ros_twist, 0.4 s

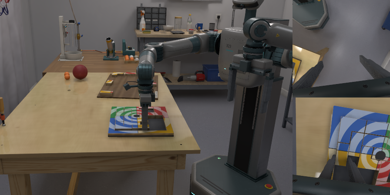R 732 -8 36, -1 0 -100, -53 -85 0, 38. L 603 427 258, 0 0 -100, 0 100 0, 128. Base. Camera 1484 1032 620, -56 -76 -33, -81 58 2

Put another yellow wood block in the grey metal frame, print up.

right_twist: {linear: {x: -0.001, y: -0.002, z: -0.003}, angular: {x: 0.00, y: 0.00, z: 0.00}}
right_gripper: {position: 0.026}
left_twist: {linear: {x: 0.000, y: 0.000, z: 0.000}, angular: {x: 0.00, y: 0.00, z: 0.00}}
left_gripper: {position: 0.128}
cmd_vel: {linear: {x: 0.000, y: 0.000}, angular: {z: 0.000}}
